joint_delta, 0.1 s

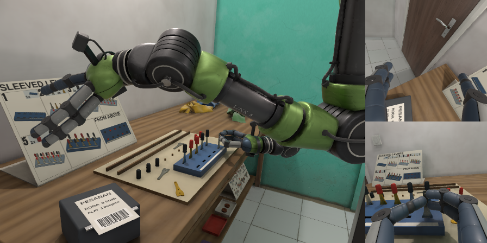R joints -27 -33 92 -30 37 113, 387 -90 72, 100 7 4, 7 -100 1, 0, tips 0 -8 129, 12 8 131, -12 9 132. L joints 36 -12 128 45 -48 85, 509 474 261, 65 57 -50, 75 -58 32, 126, tips 0 75 145, 12 -74 147, -12 -74 147. Torso joints 647. Base. Camera 109 739 364, 44 -86 -27, -88 -47 4

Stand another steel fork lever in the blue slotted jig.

R499499500501499500500t500499500i500499500m500500499 Li500500500 B500500500
